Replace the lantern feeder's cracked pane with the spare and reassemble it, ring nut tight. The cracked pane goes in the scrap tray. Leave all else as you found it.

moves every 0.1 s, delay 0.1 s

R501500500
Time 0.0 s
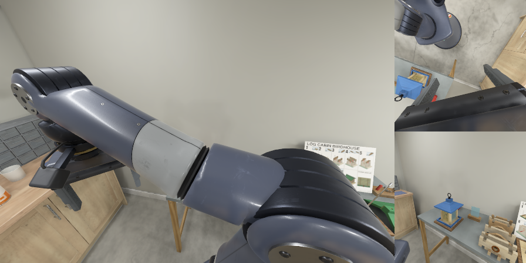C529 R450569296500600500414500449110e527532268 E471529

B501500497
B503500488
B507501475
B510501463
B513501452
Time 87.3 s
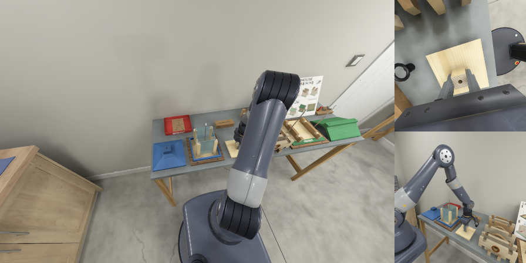C550 R566676369500600500521500402030e552546323 E488550

R500451500
R500448500
R500446499
R499446499
R497448500
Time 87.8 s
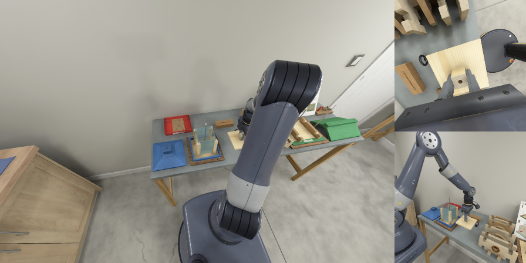C550 R566649370500600500521500402030e546534307 E488550

R491449500
R484451500
R476454500
R468459500500500500500
R460466500
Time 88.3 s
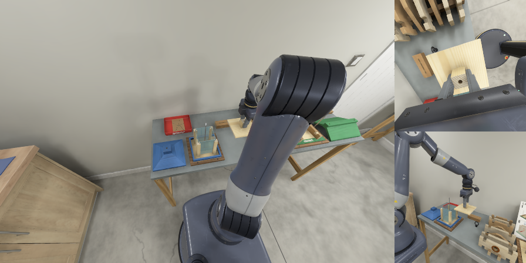C550 R557623369500600500521500402030e539528294 E488550

R456474500
R452480500
R449485500
R448489500
R450491500
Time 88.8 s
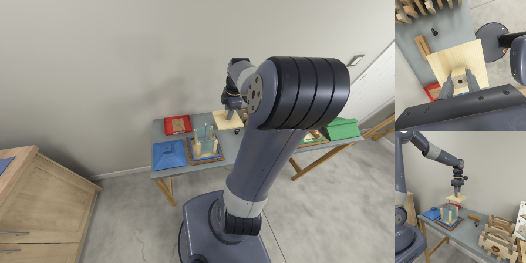C550 R531611369500600500521500402030e532526289 E488550

R457494500
R466498499
R476508499
R484516500
R493518500
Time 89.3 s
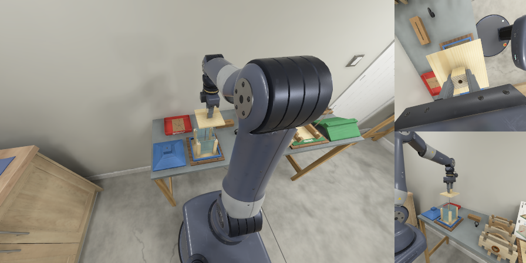C550 R512611368500600500521500402030e528527291 E488550

R499515499
R501508499
R501502500
R501500500
hold
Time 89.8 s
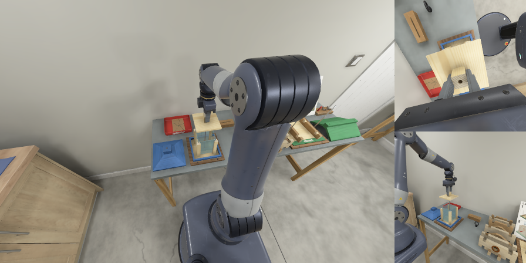C550 R511617369500600500521500402030e528527292 E488550

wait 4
R500500499
R500501499
R501503500
R501504500
R501505499
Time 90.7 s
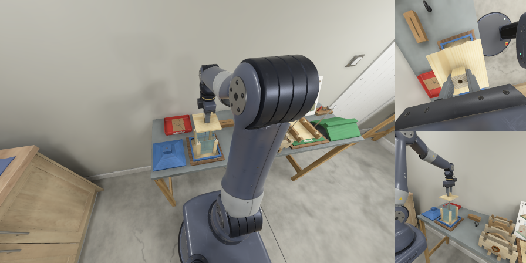C550 R511618369500600500521500402030e528528292 E488550

R500503499
hold
hold
R501501500
R501509500
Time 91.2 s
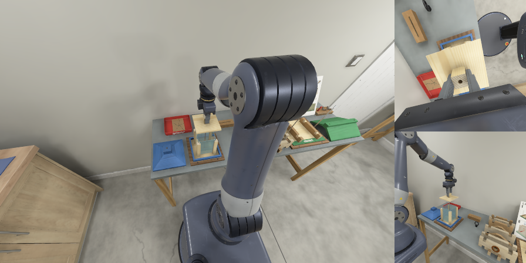C550 R511619369500600500521500402030e528528293 E488550

R501518499
R501527499
R501532499
R500532499
R500529499
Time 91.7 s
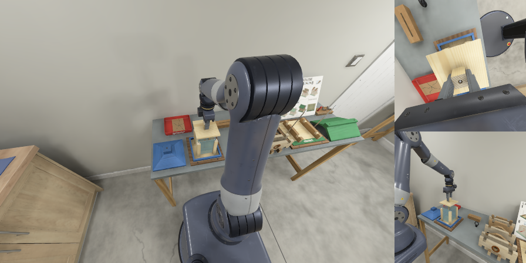C550 R511634369500600500521500402030e526530299 E488550

R501522500
R501513499
R501506499
R500502499500500500514
hold
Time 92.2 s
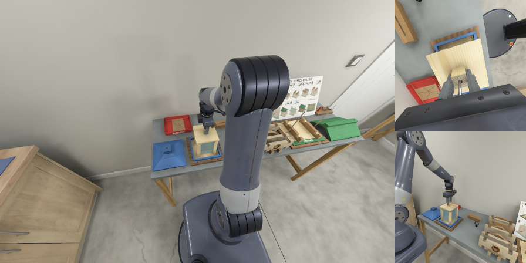C550 R511641369500600500521500402036e526532303 E488550

hold
R501500500
hold
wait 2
R500485499
R500470499
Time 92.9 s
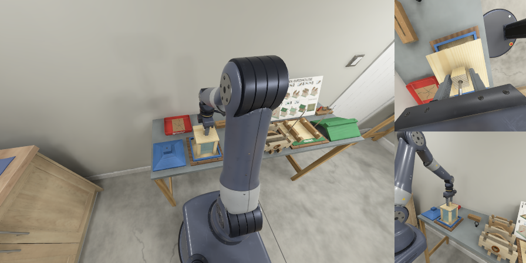C550 R511639368500600500521500402044e526531302 E488550

R500458499
R498454499500500500525
R492459498
R484472496
R472486494
